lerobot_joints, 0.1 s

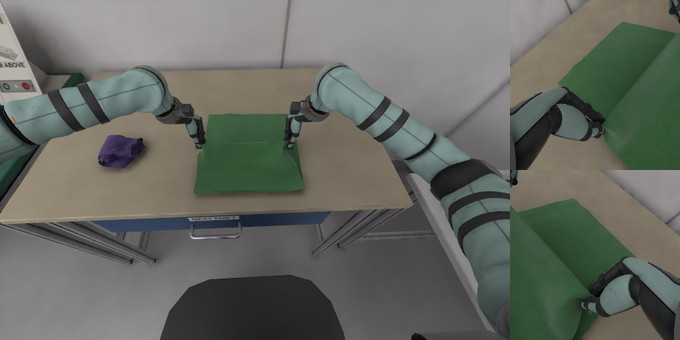R joints 57 44 -39 98 96 -103 80, 513 -120 197, -38 20 -90, 92 20 -34, 0, tips 13 29 105, 18 40 105, 4 39 105. L joints 75 56 -67 97 103 -75 69, 519 125 196, -39 -17 -90, -90 25 34, 0, tips 11 -39 104, 19 -44 106, 3 -36 103. Torso joints 238. Base. Head -3 49. Camera 140 -4 630, 55 -3 -83, -5 -100 1
{"right_j1.pos": 57.3, "right_j2.pos": 43.7, "right_j3.pos": -38.6, "right_j4.pos": 98.5, "right_j5.pos": 96.3, "right_j6.pos": -102.7, "right_j7.pos": 80.0, "right_grip.pos": 0, "right_thumb_x.pos": 13.2, "right_thumb_y.pos": 29.1, "right_thumb_z.pos": 105.0, "right_index_x.pos": 17.8, "right_index_y.pos": 40.5, "right_index_z.pos": 105.0, "right_middle_x.pos": 4.0, "right_middle_y.pos": 39.1, "right_middle_z.pos": 104.7, "left_j1.pos": 75.4, "left_j2.pos": 56.0, "left_j3.pos": -67.4, "left_j4.pos": 96.7, "left_j5.pos": 102.9, "left_j6.pos": -75.4, "left_j7.pos": 69.4, "left_grip.pos": 0, "left_thumb_x.pos": 11.3, "left_thumb_y.pos": -38.5, "left_thumb_z.pos": 103.7, "left_index_x.pos": 18.7, "left_index_y.pos": -43.8, "left_index_z.pos": 106.0, "left_middle_x.pos": 3.0, "left_middle_y.pos": -35.8, "left_middle_z.pos": 102.9, "t1.pos": 237.7, "forward.pos": 0.0, "left.pos": 0.0, "turn_left.pos": 0.0, "pan.pos": -2.9, "tilt.pos": 48.7}

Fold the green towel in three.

{"right_j1.pos": 56.7, "right_j2.pos": 41.4, "right_j3.pos": -39.1, "right_j4.pos": 94.2, "right_j5.pos": 92.1, "right_j6.pos": -100.3, "right_j7.pos": 77.5, "right_grip.pos": 0, "right_thumb_x.pos": 15.5, "right_thumb_y.pos": 57.0, "right_thumb_z.pos": 92.5, "right_index_x.pos": 15.3, "right_index_y.pos": 22.4, "right_index_z.pos": 95.9, "right_middle_x.pos": 4.3, "right_middle_y.pos": 32.2, "right_middle_z.pos": 100.1, "left_j1.pos": 74.4, "left_j2.pos": 53.0, "left_j3.pos": -67.9, "left_j4.pos": 91.8, "left_j5.pos": 100.5, "left_j6.pos": -73.9, "left_j7.pos": 67.7, "left_grip.pos": 0, "left_thumb_x.pos": 15.9, "left_thumb_y.pos": -60.9, "left_thumb_z.pos": 91.8, "left_index_x.pos": 15.5, "left_index_y.pos": -23.2, "left_index_z.pos": 95.9, "left_middle_x.pos": 4.4, "left_middle_y.pos": -31.7, "left_middle_z.pos": 100.6, "t1.pos": 237.7, "forward.pos": 0.0, "left.pos": -0.1, "turn_left.pos": 0.0, "pan.pos": -3.0, "tilt.pos": 48.8}
